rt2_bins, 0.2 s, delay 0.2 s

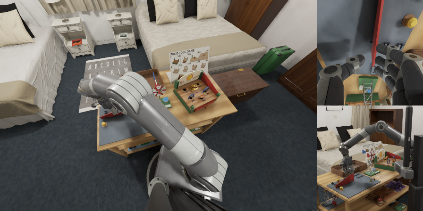R 326 578 138, 17 -18 -97, 83 55 4, 23, tips 0 -24 176, 30 21 178, 0 22 178, -30 22 178. Camera 7 174 837, 51 13 -85, 25 -97 0

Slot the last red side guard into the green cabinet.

0 127 135 126 128 128 126 218 128 128 128 128 128 128 128 128 128 128 128 128
